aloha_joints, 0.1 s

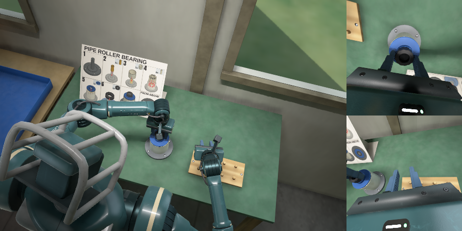R joints -8 49 6 128 -139 59 16, 468 -323 166, 78 16 -60, 19 -98 -1, 28. L joints 81 -10 -90 59 -99 86 -112, 477 -115 122, 1 0 -100, 1 100 0, 47. Torso joints 473. Base. Camera -162 -266 1262, 55 9 -83, 26 -96 7
[1.416, -0.173, -1.579, 1.024, -1.724, 1.506, -1.950, 0.43, -0.137, 0.861, 0.107, 2.231, -2.426, 1.037, 0.287, 0.26, 0.473, 0.000, 0.000, 0.000]

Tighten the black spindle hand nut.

[1.430, -0.174, -1.598, 1.024, -1.705, 1.495, -2.407, 0.37, -0.137, 0.861, 0.107, 2.230, -2.426, 1.037, 0.287, 0.26, 0.473, 0.000, 0.000, 0.000]
